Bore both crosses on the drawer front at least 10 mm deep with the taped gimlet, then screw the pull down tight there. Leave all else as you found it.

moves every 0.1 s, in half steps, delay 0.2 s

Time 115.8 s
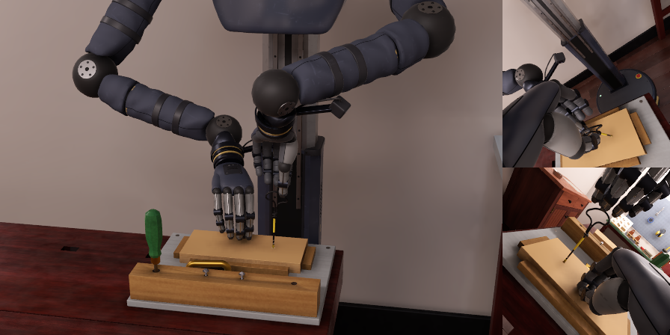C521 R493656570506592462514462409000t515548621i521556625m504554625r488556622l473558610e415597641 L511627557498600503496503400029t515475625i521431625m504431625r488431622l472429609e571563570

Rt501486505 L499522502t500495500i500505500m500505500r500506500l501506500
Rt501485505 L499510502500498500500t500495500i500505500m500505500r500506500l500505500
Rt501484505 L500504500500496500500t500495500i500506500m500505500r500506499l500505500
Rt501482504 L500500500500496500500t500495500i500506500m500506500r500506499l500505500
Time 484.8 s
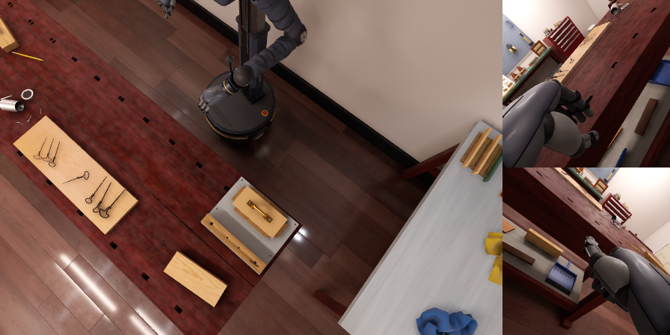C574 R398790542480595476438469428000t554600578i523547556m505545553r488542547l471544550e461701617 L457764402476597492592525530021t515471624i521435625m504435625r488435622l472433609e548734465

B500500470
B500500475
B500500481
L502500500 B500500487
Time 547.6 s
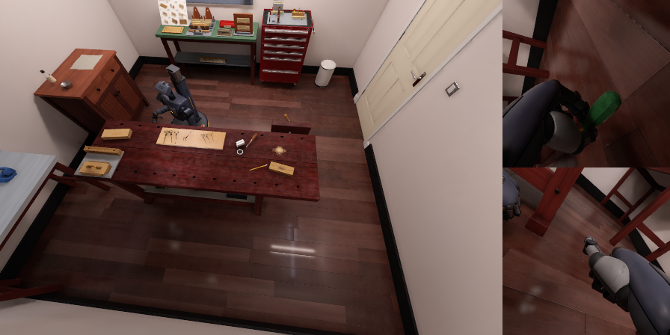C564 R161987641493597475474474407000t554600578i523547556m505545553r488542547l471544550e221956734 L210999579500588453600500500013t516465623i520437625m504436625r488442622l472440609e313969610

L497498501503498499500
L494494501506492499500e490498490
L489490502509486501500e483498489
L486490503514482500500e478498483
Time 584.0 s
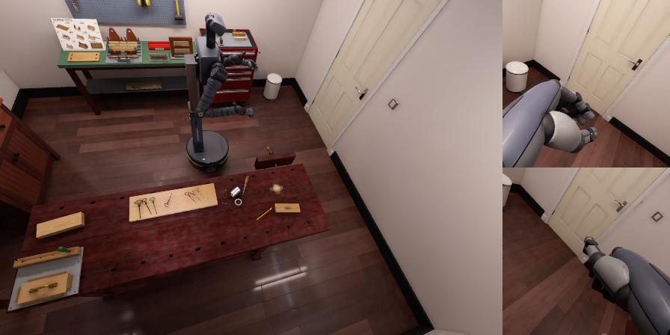C558 R546854605520597515579475556000t554600578i523547556m505545553r488542547l471544550e440823570 L553794696576550459453500412010t514465625i521441625m504440625r488440622l472437610e475820749

B522500500
B530500500
B537500500
B542500501
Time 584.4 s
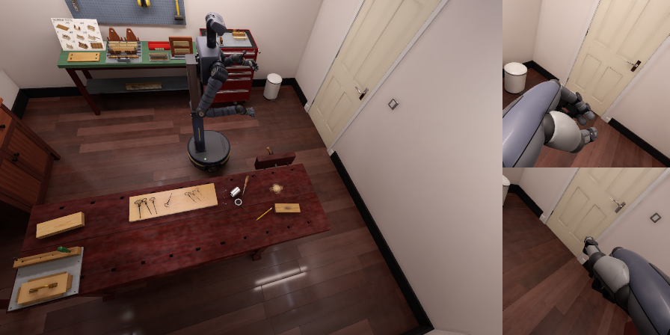C558 R550854606521596515579474555000t554600578i523547556m505545553r488542547l471544550e445823572 L556793697577550459453500412010t514466625i521441625m504440625r488440622l472437610e480820751

B547500501
B553500500
B558500500
B562500500
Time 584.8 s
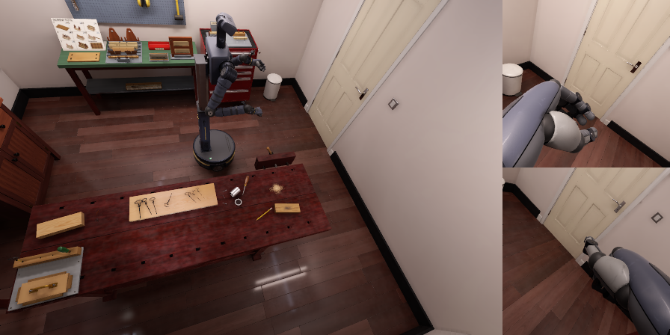C558 R568854611521597515579474556000t554600578i523547556m505545553r488542547l471544550e463823577 L574793703576550459453500412010t514466625i521441625m504440625r488440622l472437610e497820755

B565500501
B568500500
B570500500
B572500500
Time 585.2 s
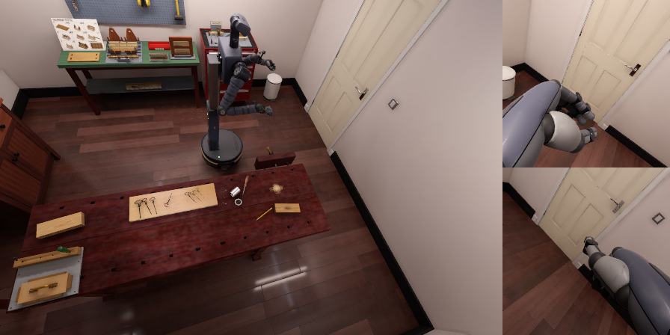C558 R594854618521597515579474556000t554600578i523547556m505545553r488542547l471544550e488823584 L600793710576550459453500412010t514465625i521441625m504440625r488440622l472437610e522820762

B573500501
B573500500
B572500500
B571500500
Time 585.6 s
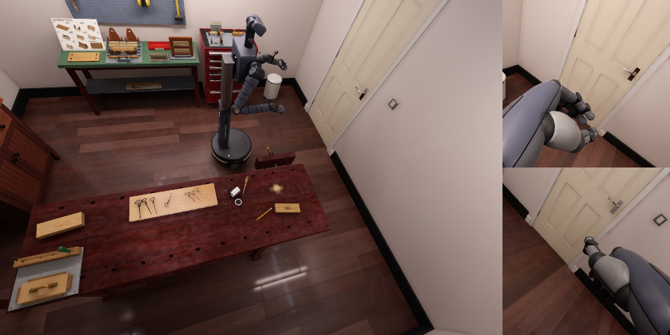C558 R623854626521597515579474556000t554600578i523547556m505545553r488542547l471544550e518823592 L629793718576550459453500412010t514466625i521441625m504440625r488440622l472437610e552820771

B569500500
B566500500
B563500501
B560500501
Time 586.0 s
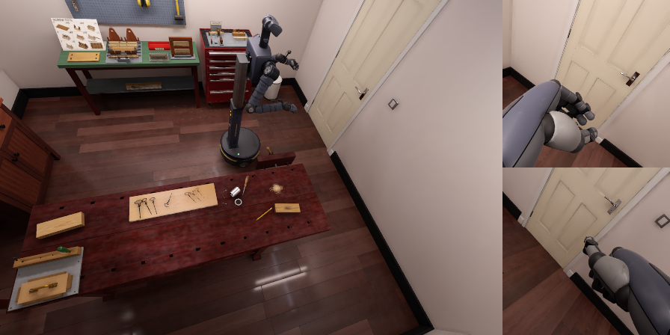C558 R653854634521597515579474556000t554600578i523547556m505545553r488542547l471544550e548823600 L659793726576550459453500412010t514465625i521441625m504440625r488440622l472437610e582820779

B556500500
B550500500
B544500500
B539500500
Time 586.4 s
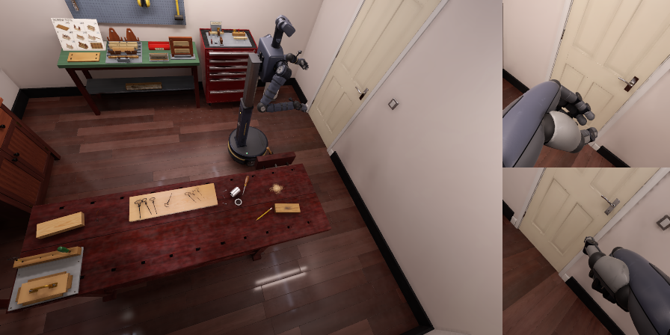C558 R679854642521597515579474556000t554600578i523547556m505545553r488542547l471544550e573823607 L685794733576550459453500412010t514465625i521441625m504440625r488440622l472437610e607820786

B533500500
B526500500
B519500500
B512500500
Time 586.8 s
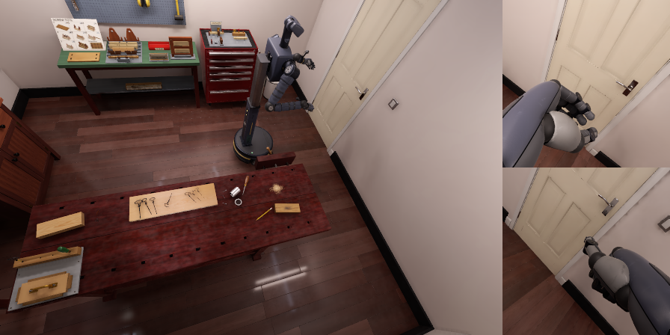C558 R695854646521597515579474556000t554600578i523547556m505545553r488542547l471544550e590823612 L701794738576550459453500412010t514465625i521441625m504440625r488440622l472437610e624820791

hold
hold
hold
hold
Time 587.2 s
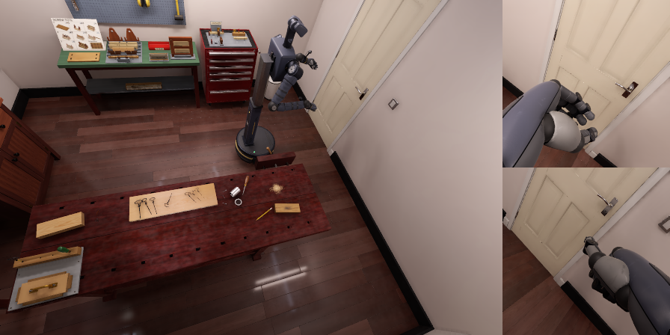C558 R701854648521597515579474556000t554600578i523547556m505545553r488542547l471544550e596823613 L707794740576550459453500412010t514465625i521441625m504440625r488440622l472437610e629820792

hold
hold
B504500500
B515500500
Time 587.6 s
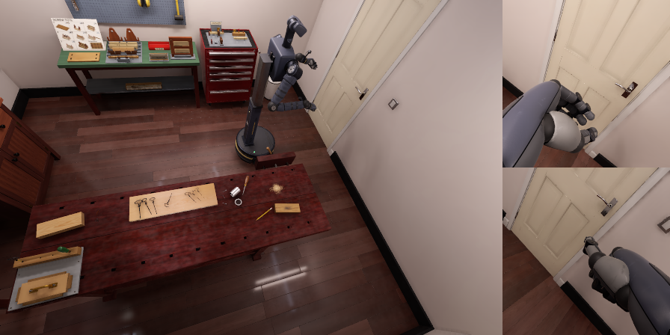C558 R700854648521597515579474556000t554600578i523547556m505545553r488542547l471544550e595823613 L706793739576550459453500412010t514466625i521441625m504440625r488440622l472437610e629820792

B531500500
B544500501
B550500501
B547500501
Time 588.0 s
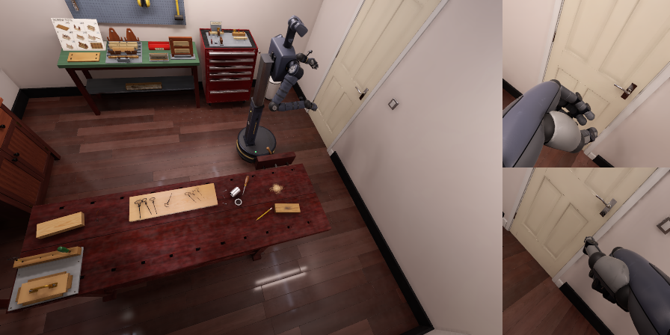C558 R705853649522596515579473556000t554600578i523547556m505545553r488542547l471544550e601823615 L710792740577550460453500412010t514466625i521441625m504440625r488440622l472437610e635820794

B537500500
B521500500
B508500499
B504500494
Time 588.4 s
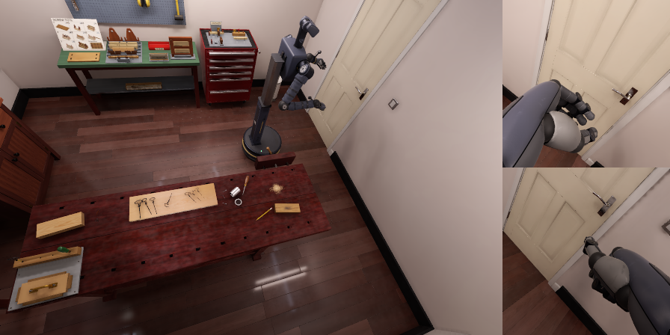C558 R727855655520597515579475556000t554600578i523547556m505545553r488542547l471544550e620823620 L734794747576551459453499412010t514466625i521441625m504440625r488440622l472437610e654820799

B509500487
B515500479
B521500472
B527499465
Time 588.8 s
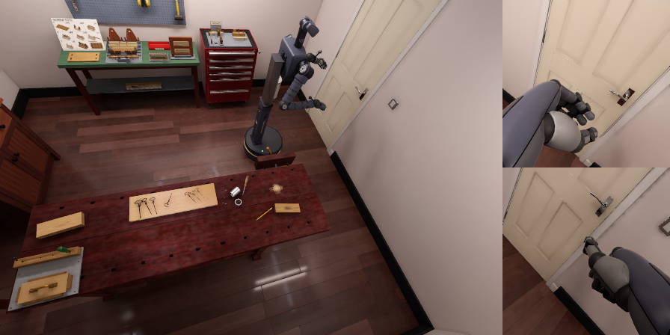C558 R727853654522596515580474555000t554600578i523547556m505545553r488542547l471544550e623823621 L734793745576550458452500412010t514466625i521441625m504440625r488440622l472437610e659820799

R501500497 B532499459
L498498497 B536499454
B540498449
L503502498 B545498442
